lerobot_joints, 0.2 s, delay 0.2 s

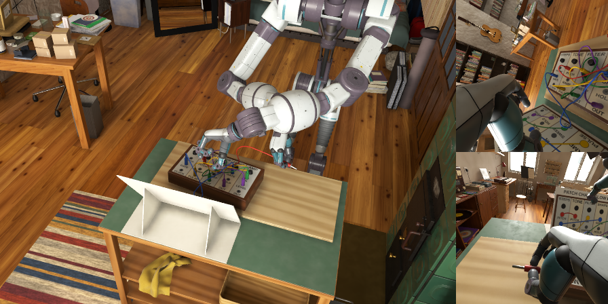R joints 37 25 -44 114 14 -77 69, 642 14 933, 9 37 -92, 98 -18 2, 0, tips 24 43 133, 28 70 136, 9 56 79. L joints 86 -2 -70 41 99 -58 -94, 883 -234 1051, 46 -20 -87, 40 92 0, 35, tips 23 -20 140, 23 -96 141, 9 -54 93. Torso joints 554. Base. Camera 1869 211 2044, -71 -26 -66, -38 92 4
{"right_j1.pos": 37.3, "right_j2.pos": 25.1, "right_j3.pos": -44.0, "right_j4.pos": 114.0, "right_j5.pos": 13.6, "right_j6.pos": -77.4, "right_j7.pos": 69.3, "right_grip.pos": 0, "right_thumb_x.pos": 24.0, "right_thumb_y.pos": 42.9, "right_thumb_z.pos": 133.0, "right_index_x.pos": 28.0, "right_index_y.pos": 69.7, "right_index_z.pos": 135.5, "right_middle_x.pos": 8.9, "right_middle_y.pos": 55.5, "right_middle_z.pos": 79.2, "left_j1.pos": 85.8, "left_j2.pos": -1.7, "left_j3.pos": -70.4, "left_j4.pos": 40.5, "left_j5.pos": 99.2, "left_j6.pos": -57.9, "left_j7.pos": -94.1, "left_grip.pos": 29, "left_thumb_x.pos": 23.1, "left_thumb_y.pos": -20.1, "left_thumb_z.pos": 140.1, "left_index_x.pos": 23.1, "left_index_y.pos": -96.2, "left_index_z.pos": 141.2, "left_middle_x.pos": 8.7, "left_middle_y.pos": -54.2, "left_middle_z.pos": 92.7, "t1.pos": 553.6, "forward.pos": 0.0, "left.pos": 0.0, "turn_left.pos": 0.0}

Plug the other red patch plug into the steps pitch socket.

{"right_j1.pos": 45.7, "right_j2.pos": 36.6, "right_j3.pos": -46.0, "right_j4.pos": 117.3, "right_j5.pos": 31.9, "right_j6.pos": -78.6, "right_j7.pos": 44.7, "right_grip.pos": 0, "right_thumb_x.pos": 26.9, "right_thumb_y.pos": 64.0, "right_thumb_z.pos": 122.9, "right_index_x.pos": 31.1, "right_index_y.pos": 49.7, "right_index_z.pos": 123.5, "right_middle_x.pos": 8.9, "right_middle_y.pos": 55.6, "right_middle_z.pos": 78.7, "left_j1.pos": 85.8, "left_j2.pos": -1.7, "left_j3.pos": -70.4, "left_j4.pos": 40.3, "left_j5.pos": 99.2, "left_j6.pos": -58.0, "left_j7.pos": -94.2, "left_grip.pos": 30, "left_thumb_x.pos": 22.5, "left_thumb_y.pos": -20.2, "left_thumb_z.pos": 140.2, "left_index_x.pos": 23.2, "left_index_y.pos": -95.9, "left_index_z.pos": 141.1, "left_middle_x.pos": 8.7, "left_middle_y.pos": -54.2, "left_middle_z.pos": 92.8, "t1.pos": 553.8, "forward.pos": -0.1, "left.pos": 0.0, "turn_left.pos": 0.0}
